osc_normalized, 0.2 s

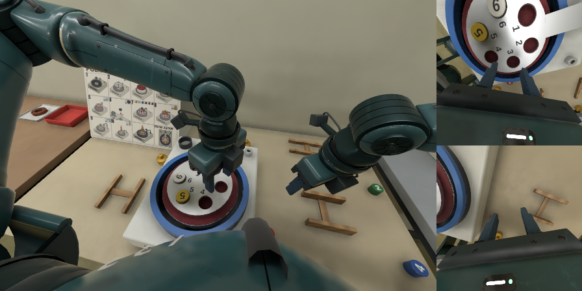R 344 -133 935, 15 11 -98, 53 -85 -1, 48. L 310 59 955, 0 0 -100, 87 -50 0, 48. Base. Head 12 45. Camera 109 17 1266, 69 15 -71, 21 -98 0

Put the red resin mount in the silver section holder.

[-0.002, -0.302, -0.048, -0.025, 0.043, -0.129, 0.12, -0.074, -0.264, -0.068, 0.000, 0.000, 0.000, 0.12, 0.000, 0.000, 0.000, 0.000, 0.000]
